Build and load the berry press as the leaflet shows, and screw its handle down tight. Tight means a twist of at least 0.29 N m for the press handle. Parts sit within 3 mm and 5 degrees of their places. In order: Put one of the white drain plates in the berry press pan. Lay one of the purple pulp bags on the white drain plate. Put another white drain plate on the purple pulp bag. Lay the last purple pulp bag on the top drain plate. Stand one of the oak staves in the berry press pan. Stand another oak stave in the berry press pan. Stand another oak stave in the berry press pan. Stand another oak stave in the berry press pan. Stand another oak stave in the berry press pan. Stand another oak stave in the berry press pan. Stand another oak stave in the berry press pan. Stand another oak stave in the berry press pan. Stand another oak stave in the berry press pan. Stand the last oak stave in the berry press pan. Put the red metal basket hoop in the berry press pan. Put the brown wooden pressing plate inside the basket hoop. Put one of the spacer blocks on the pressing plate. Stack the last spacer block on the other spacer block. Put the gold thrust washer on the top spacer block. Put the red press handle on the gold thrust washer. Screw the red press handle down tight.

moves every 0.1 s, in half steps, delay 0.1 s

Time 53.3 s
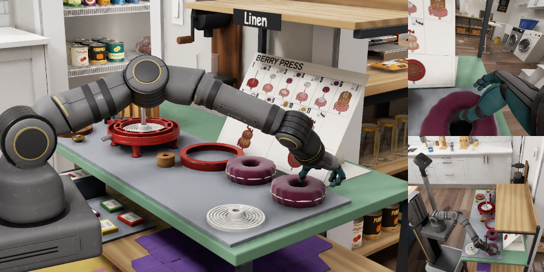C517 R564627567486583555599509512059t513504605i518577606m503576606e471565546

R500514500t500511500i500489500m500488500
Rt500511500i500489500m500488500
R500502500t500510500i500490500m500494500
Rt500504500i500495500m500499500
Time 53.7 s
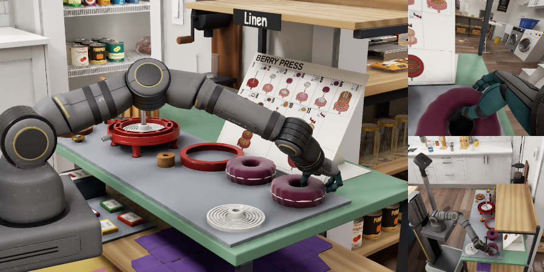C517 R564630567486583555599509512039t513513605i518566606m503564606e471566546

Rt500499499m500498499
Rt501511498i500491498m500494498
Rt502523494i499484496m500490497
Rt502530491i499480494m500488496
Rm500489497
R500496498t503530491i500480495m500488497
R496480501
R491462504m501488497
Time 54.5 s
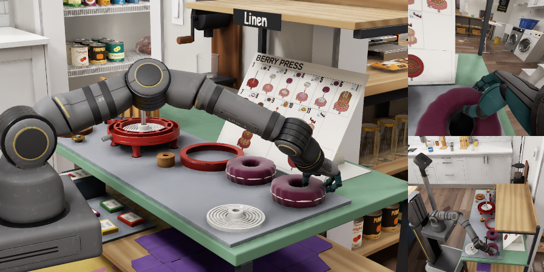C517 R564630567486583555599509512035t513515604i518562605m503563605e471566546

R473440520500498500500
R452428534500496500500t504528492i499483495m501489497e456438535
R431414551500494500500t505526493i499484496m500489497e437422543
R416404560500492502500t506524494i499485496e423416542
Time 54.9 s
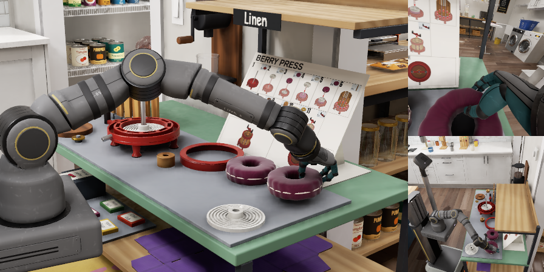C517 R559621570486583554599508513035t510515604i518561605m504563606e464557551

R409398565500492502500t506523494i499486496m500490497
R407398567500492502500t506522495i499487497
R407400567500492502500
R408402569500490502500
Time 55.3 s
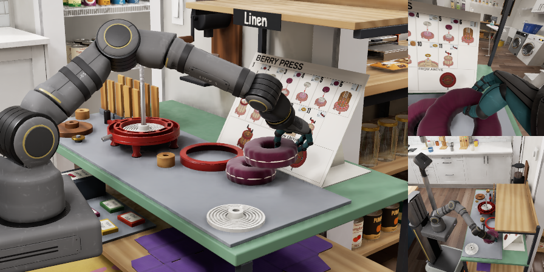C517 R545605581484583554598508517035t511514605i518561605m504562605e450543555

R407404574500488502500t505524494
R406408580498488502500t505525494i499486497e416450496
R407414584498488502500t505526493i499485496e419458494
R407420588498486502500e425466492
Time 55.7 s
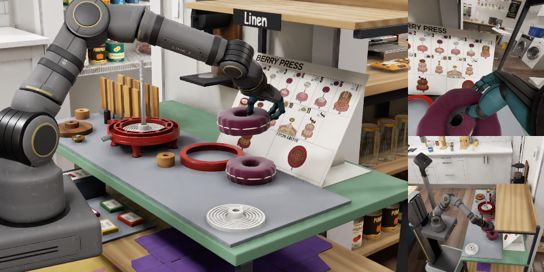C517 R529590593481583553597508522035t512514605i518561605m504562605e435533555

R408424592500484502500t505526493e435472489
R409428594500484502500e443478489
R407434598500482502500e450486494
R408440602500482502500e457492500
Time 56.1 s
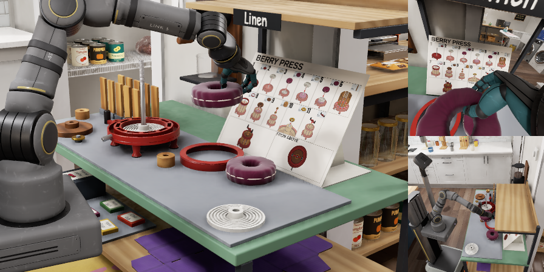C517 R514578609477583551595508530035t512514605i518561605m504562605e425529553

R409444606500482502500e465498507
R411446607500480502500e470502514
R409450608500480502500e476508521
R409452608500480502500e479514529
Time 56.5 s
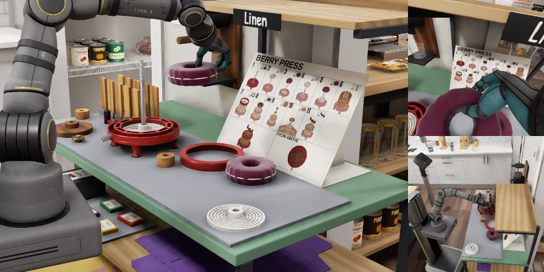C517 R498569626471583548591508540035t512514605i518561605m504562605e419529555

R409454608500480500500
R410458610500480500500
R410468612500476502500
R412480611500476502500
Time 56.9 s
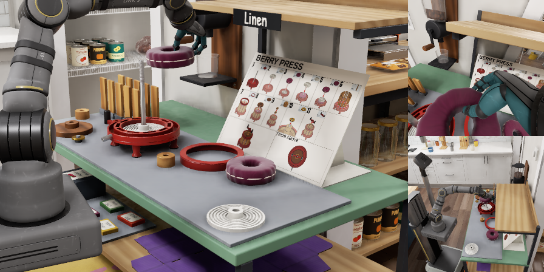C517 R483562645466583544586508550035t512514605i518561605m504562605e417532560

R416494609500474502500
R420506600502474502500t506527493m499491498
R438510580502480502500
R456510556502484502500
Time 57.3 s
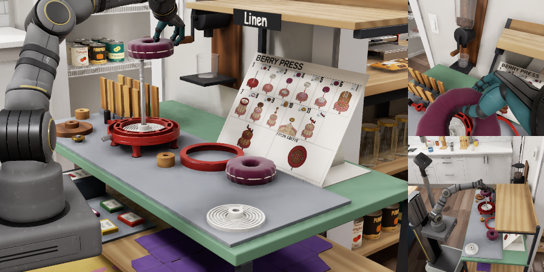C517 R469562663460583539578509563035t513514605i518561605m503562605e419539568

R478504531t504526493
R490500512
R498498500
Rt503525493
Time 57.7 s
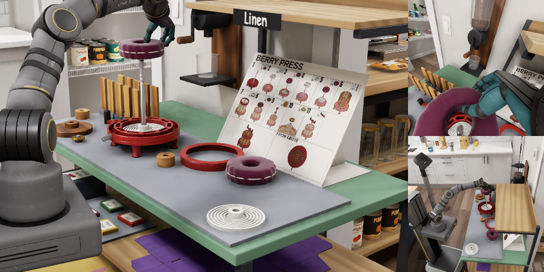C517 R464563668458583537574508566035t514514605i517562605m503562606e420541570

hold
hold
R502496498498500502500
hold
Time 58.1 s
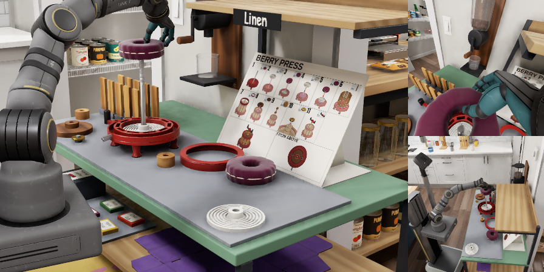C517 R464563668458583537574508567035t513514605i517561605m503562606e420541570

hold
hold
R501498496t503524494i500486497
hold
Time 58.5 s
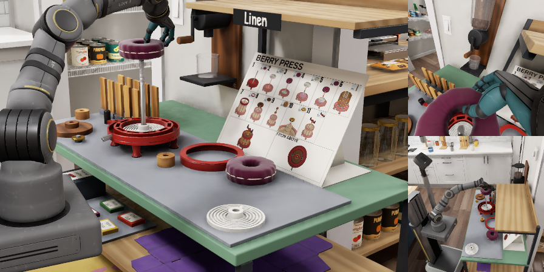C517 R464563669457583537574509566035t513514605i517561605m503562606e421542570

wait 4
R501496496
hold
hold
Rt504523494
hold
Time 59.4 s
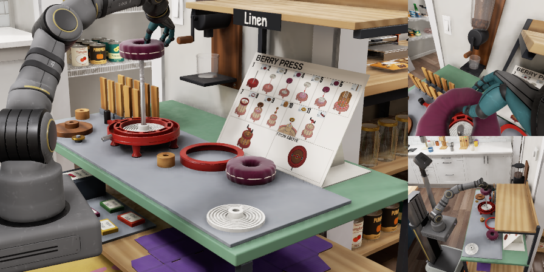C517 R464563668457583537574509566035t512514605i518562605m503562606e421541570

hold
R502512498496500501500
R502530500494500501500e492514510
R502560500
R500580500496500501500
